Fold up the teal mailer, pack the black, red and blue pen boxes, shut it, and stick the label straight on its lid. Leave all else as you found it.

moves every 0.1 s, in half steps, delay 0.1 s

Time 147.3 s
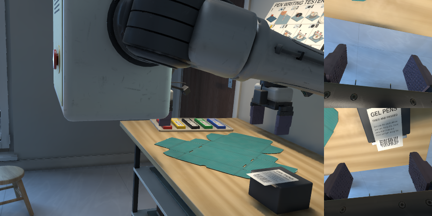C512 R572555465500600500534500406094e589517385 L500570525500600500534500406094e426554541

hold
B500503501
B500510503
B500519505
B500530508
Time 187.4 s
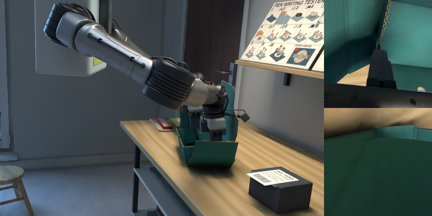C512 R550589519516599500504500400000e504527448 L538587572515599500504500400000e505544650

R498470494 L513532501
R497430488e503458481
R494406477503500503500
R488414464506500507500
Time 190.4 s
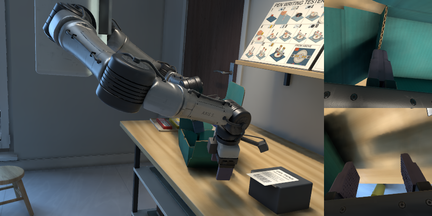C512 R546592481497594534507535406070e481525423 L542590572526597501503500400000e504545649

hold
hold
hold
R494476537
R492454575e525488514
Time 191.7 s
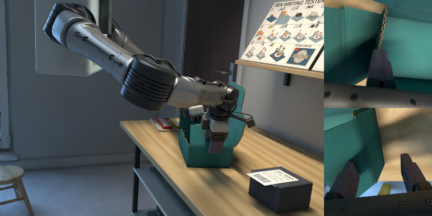C512 R544583511498594534506534406069e492525433 L542590572526597501503500400000e504545649

R493526535
R494516537
R495512526496500501500
R497518511492500500500
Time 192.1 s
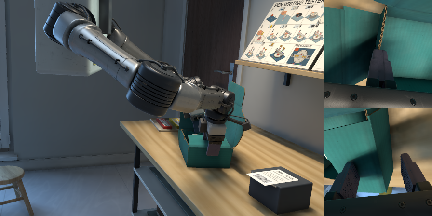C512 R544587518498594534507534406067e495529438 L542590572526597501503500400000e504545649

R496526499483500499500
R496534495477500498500e521498523
R496542493470500498500
R496546495466500499500
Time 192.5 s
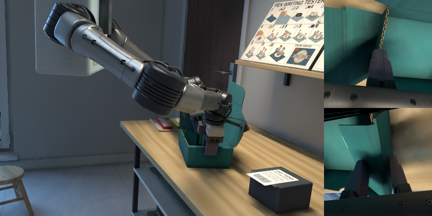C512 R544592519499597523507523403032e498529442 L541590572526597501503500400000e504545649

R497548497466500499500
R497544497468500498468
R497528490481500497500
R498510484
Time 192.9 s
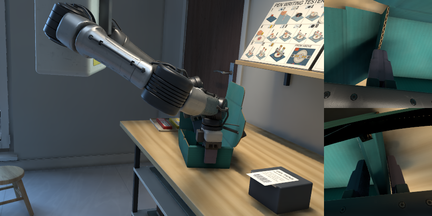C512 R544601519500600502507502400032e503531450 L541590572526597501503500400000e504545649

R498502484498500501500
L496506499
L495466505e508480508
L495422512e517462516
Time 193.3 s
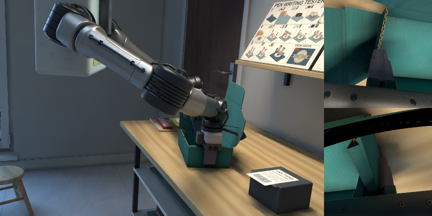C512 R544601517500600500507500400009e503531450 L541590572525597501503500400000e504545649

L500398521497498503500e515452525
L500410531494498508500
L495440543486500518500
L492468552478500527540
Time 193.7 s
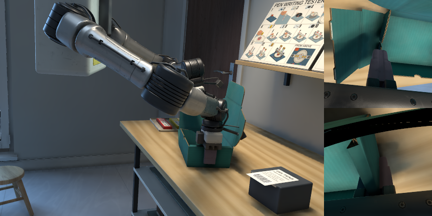C512 R544601517500600500507500400009e503531450 L540571577522598498504497400000e507537654

L491488563475498530540
L493500571476498527540
L493516585478500517540
L493528600477500506540
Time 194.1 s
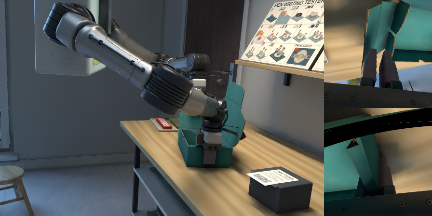C512 R544601517500600500507500400009e503531450 L539569590503598482507482402014e499535667

L491538608477500500540
L491536602479500498540
L495524564487500497534
L499510525
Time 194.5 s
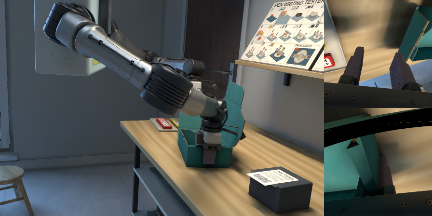C512 R543601517500600500507500400009e503531450 L537576611503594467507467406050e482533684

hold
hold
hold
hold
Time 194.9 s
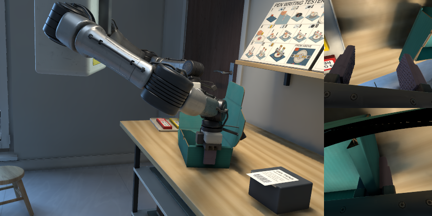C512 R544601517500600500507500400009e503531450 L537576612503594466507466406070e479532687

hold
R502498501
hold
hold
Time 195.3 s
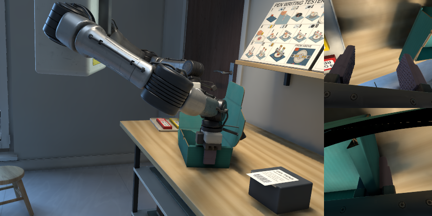C512 R544601517500600500507500400009e503531450 L537576612503594466507466406070e479532687

R500500500
hold
L500516494
L502544485
L500566479
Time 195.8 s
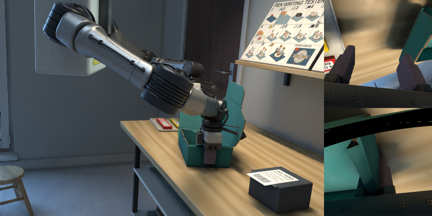C512 R544601517500600500507500400009e503531450 L537579611503594466507466406070e479533686

L502572477
L502544462e518524474
L505496434500500500500
L508462419
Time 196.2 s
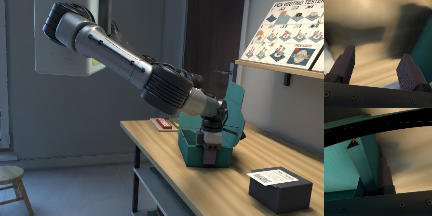C512 R543601517500600500507500400009e503531450 L537590605503594466507466406070e481539682

L509460421
L505472430
L503482435
L503494435
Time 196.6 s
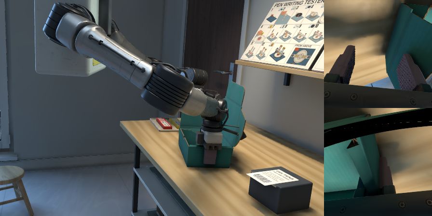C512 R544601517500600500507500400009e503531450 L539583589503594466507466406070e490541673

L505506436
L505518443
L503528458
L500528465500500500462
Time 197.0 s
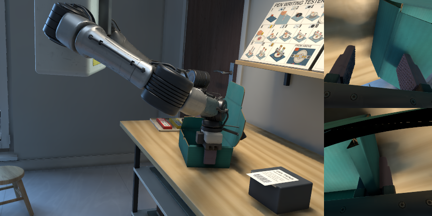C512 R544601517500600500507500400009e503531450 L540584577503594466507466406070e496545663

L502520462
L501514466
L501512481504500501500
L499520496513500501500
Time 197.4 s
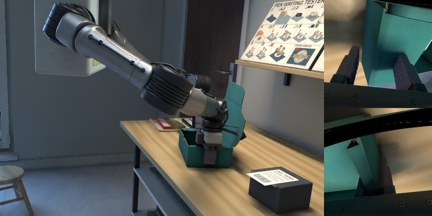C512 R544601517500600500507500400009e503531450 L540588570503594466507466406054e498548657

L501528502519500501500
L499538504526500503500
L499544504532500503500
L499546502534500503500e524496458
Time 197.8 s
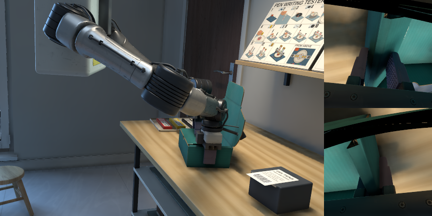C512 R544601517500600500507500400009e503531450 L540593570501598479507479402032e500549652

L499546502534500501500
L500536506525500501468
L499518513513500501500
L500504515
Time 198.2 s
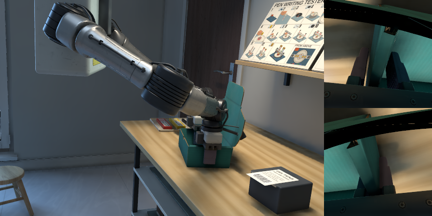C512 R544601517500600500507500400009e503531450 L540601570500600499507499400032e504549644

hold
hold
hold
hold
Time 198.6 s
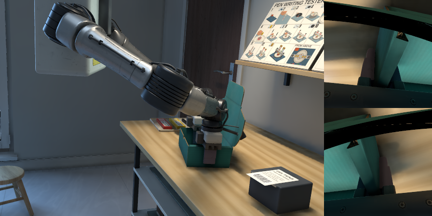C512 R544601517500600500507500400009e503531450 L540601572500600500507500400010e504548645

L500498500
L500498500500500500500
hold
hold
hold
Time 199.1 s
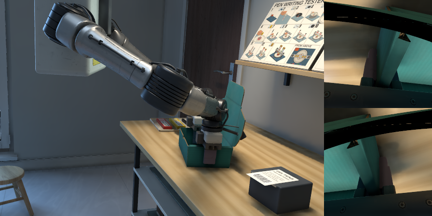C512 R544601517500600500507500400009e503531450 L540601572500600500507500400009e504548645

R501510502500500500507 L500508500500500500507
R501520502 L500518500
R499524502 L499522498
R498532501500500500500 L499528498
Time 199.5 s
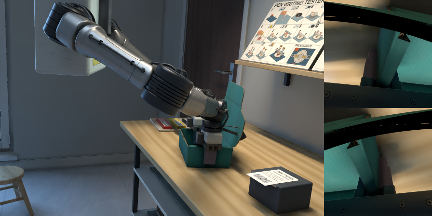C512 R544601517500600500507500400009e503531450 L540602572500600500507500400009e504549645

R498538501 L499534498
R497534503500500500507 L498534499498500501507
R497534503 L498534499
R497534503 L498534499
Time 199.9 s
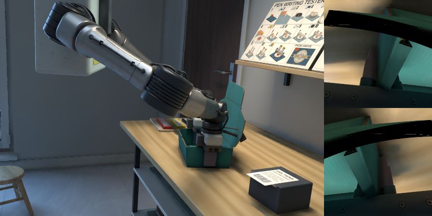C512 R544603517500600499507499400009e503532451 L540603572500600500507500400009e503549644

R496534501 L498534499
hold
L498534501500500500500
hold
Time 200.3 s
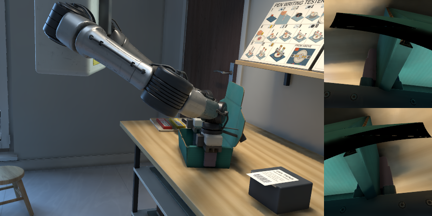C512 R544603517500600499507499400009e503532451 L540603572500600500507500400009e503549644

hold
hold
hold
hold
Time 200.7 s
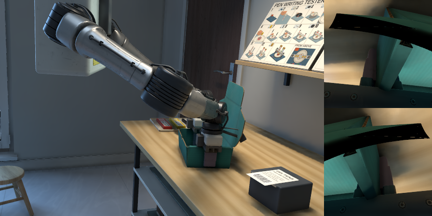C512 R544603517500600499507499400009e503532451 L540603572500600500507500400009e503549644

hold
hold
hold
hold
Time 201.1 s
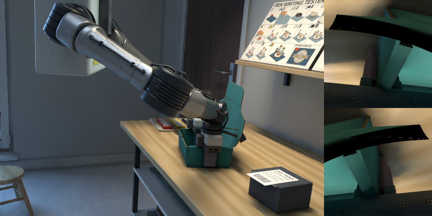C512 R544603517500600499507499400009e503532451 L540603572500600500507500400009e503549644

hold
hold
hold
hold
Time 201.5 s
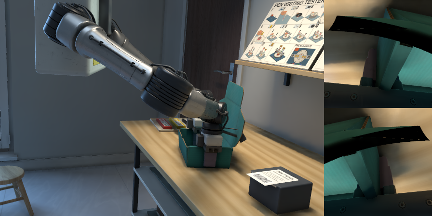C512 R544603517500600499507499400009e503532451 L540603572500600500507500400009e503549644

hold
hold
hold
R496532501502500499525 L498532499500500500525
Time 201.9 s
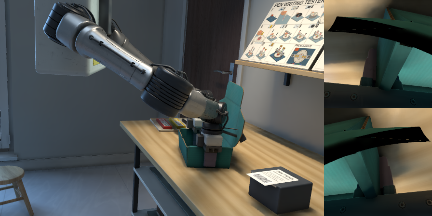C512 R544603517500600499507499400009e503532451 L540603572500600500507500400009e503549644

R496528501 L498528499
R496522501 L498522499
R496518501 L498518499
R496512501 L498512501
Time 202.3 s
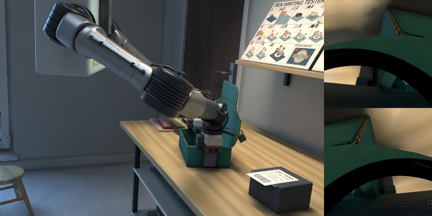C512 R544603517500600500507500400009e503532451 L540603572500600500507500400021e503549644

R496506501 L498508501
R496494501500500500500 L498496501500500500522
R496456501e506472490 L498458501
R498414501e510452483 L497418503
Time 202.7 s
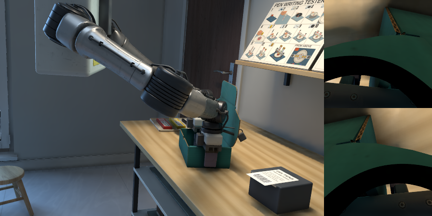C512 R544602517500600500507500400034e503532450 L540602572500600499507499400048e503549645

R505386496e508442475 L502396514502502499500
R507390494500498500466e507446479 L502406529502506499500
R503420489500486500500 L495436543501518502500
R502452485501472502500 L490468555501530502500
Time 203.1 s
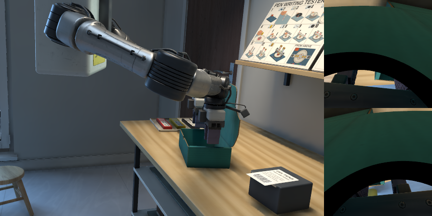C512 R544580516500600500508500400034e505522446 L540582575501600500504500400056e506542649

R505474480501462502500 L492492567500538500500
R511480478500460500500 L493502572500538500500
R511484478500460500500 L494506576500538500500
R510486476500460500500 L493508579500538500500e468472565
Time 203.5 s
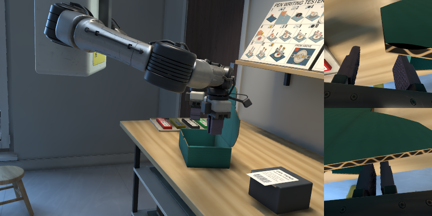C512 R546574512500600500534500406007e504517443 L538580589500600500478500402056e503537661

R511486474500460500500 L495508580500540500500
R514486475500460500500 L497508580500538500500
R516486477500460500500 L499510579500538500500
R516486477500460500500 L499514579502538501500
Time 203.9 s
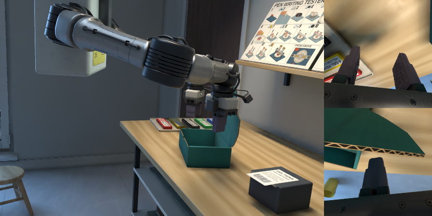C512 R548570507500600500559501419000e503514440 L537581605500600499453500412056e495531674

R518488476498460501500e498480492 L501514579502538501500
R519488478498460501500 L503514578500538500500
R521488480500460500500 L507516577500538500500
R521488480500460500500 L506516579500540500500
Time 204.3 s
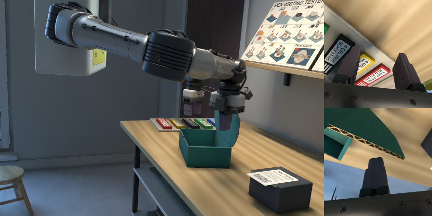C512 R552568503500600500580500439000e502510439 L538584621500600500431500428056e488527683

R519490478500460500500 L505516578500540500500
R519490478500460500500 L505516578500538500500
R521490480500460500500 L507516579500538500500
R522488483499460498500 L507514577500538500500
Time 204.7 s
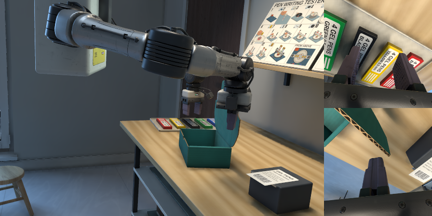C512 R556565498499600500594501465000e502509438 L539587638500600500414500450056e480523690

R525490491499460498500 L505514578500538500500
R525492499500460500500 L504514574500536500500
R525496509500460500500 L503510547500524500500
R525496514500462500500
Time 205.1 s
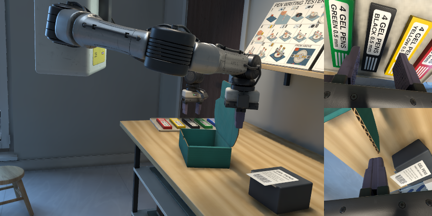C512 R561563497500600500600500492000e503508439 L540590653499600500404499474056e474520694

R517498508500476500500e513492515
R507498502500490500500
hold
hold
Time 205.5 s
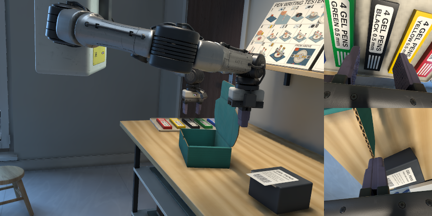C512 R564563498500600500600500507000e505506442 L540590653500600500403500475056e474520695

L501532504
L502562506
L501570502
L500556500499500498497e509518489
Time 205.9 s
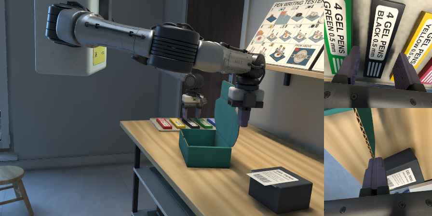C512 R564563498500600500600500507000e505506442 L540598654499600500403499475056e474523694

L501534502
L501516502
L500504500500500500497
L500502500500500500497
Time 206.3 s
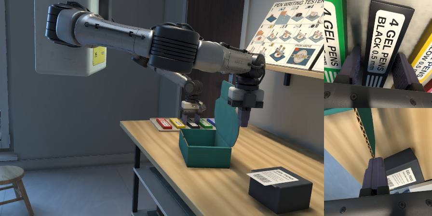C512 R564563498500600500600500507000e505506442 L540604654500600500403500475053e475525692

L500500500
L500500500500500500497
hold
L500500500500500500497
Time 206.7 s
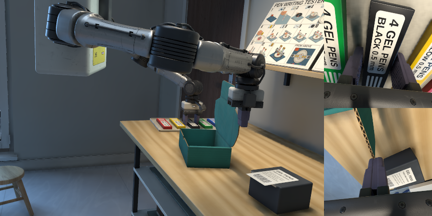C512 R564563498500600500600500507000e505506442 L540604654500600500403500475047e475525692

hold
L500500500500500500497
hold
L500500500500500500497
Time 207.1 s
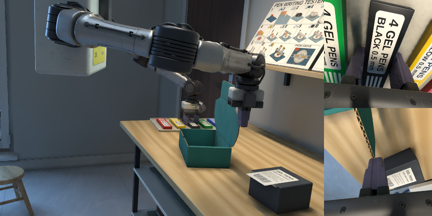C512 R564563498500600500600500507000e505506442 L540604654500600500403500475041e475525692

hold
L500500500500500500497
L499478498500500500497
L500436492500500500497
L500412471500500500497
L496424433500504500497
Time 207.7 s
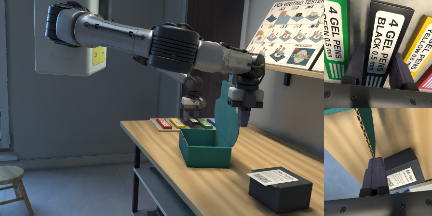C512 R564563498500600500600500507000e505506442 L540596653501600500403500475041e475523693

L493452400501506502497
L490468382501506502497
L492474382500506500497e553514460
L493474386500506500497e556514455
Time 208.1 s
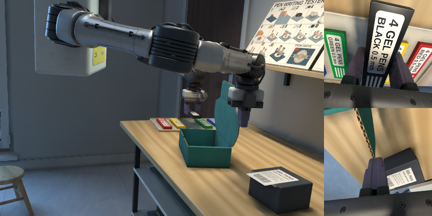C512 R564563498500600500600500507000e505506442 L539586633500600500402500479041e480523690

L493476386500506500497e558518448
L494478383500506500497e561520442
L496484381500506500497e564518432
L500488382500504500497e563522422
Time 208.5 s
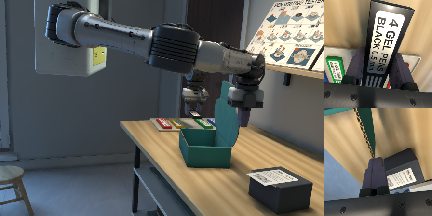C512 R564563498500600500600500507000e505507442 L537581609500600500401500483041e492526680

L502492381498504501497e559524415
L506496382498506501497e558522409
L508500381500506500497e554518404
L508502381500506500497
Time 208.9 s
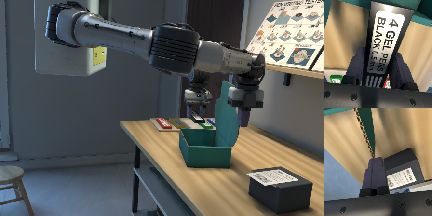C512 R564563498500600500600500507000e505506442 L538580585500600500401500487041e505531663

L508500381500506500497
L508502381500506500497
L508500386500506500497
L507500390498504501497
